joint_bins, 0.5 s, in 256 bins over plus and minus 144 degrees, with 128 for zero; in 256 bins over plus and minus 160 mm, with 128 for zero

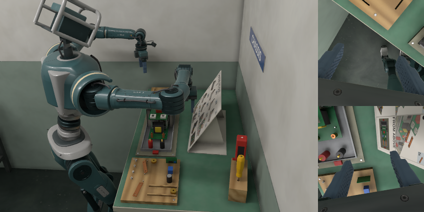R joints 96 52 -98 103 -87 83 -6, 467 -233 202, 3 4 -100, 83 -55 0, 60. L joints 102 49 -105 84 -82 84 -160, 524 298 215, 0 0 -100, -24 -97 0, 84. Torso joints 450. Base. Camera -264 -1294 995, 42 75 -51, 86 -51 -4

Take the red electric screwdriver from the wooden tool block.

131 135 127 118 130 131 117 139 128 128 128 128 128 128 128 195 127 128 128 128
